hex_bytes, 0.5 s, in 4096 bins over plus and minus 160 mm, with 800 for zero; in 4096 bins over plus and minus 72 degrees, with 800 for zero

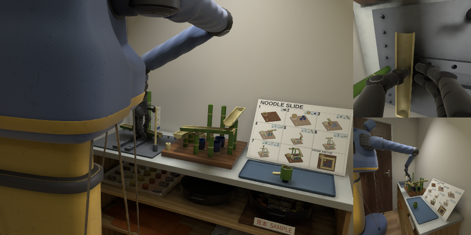R -162 478 1586, 4 96 27, -43 26 -87, 13, tips 0 -18 177, 15 17 178, -15 17 179. Base. Camera 1341, 1 24 97, 100 -3 0

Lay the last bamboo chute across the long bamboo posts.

800800800800800800FFF8008548018007BC8018007B0802800800800
